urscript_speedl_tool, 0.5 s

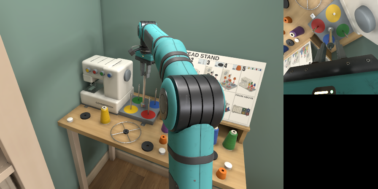R 33 392 865, 0 100 0, -70 0 71, 28. Base. Camera 632, 2 51 86, 100 -4 0

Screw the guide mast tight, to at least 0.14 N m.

speedl(in_tool([0.001, 0.001, -0.001, 0.01, 0.00, -1.01]), a=5)
rq_move(190)
set_base([0.000, 0.000, 0.000])
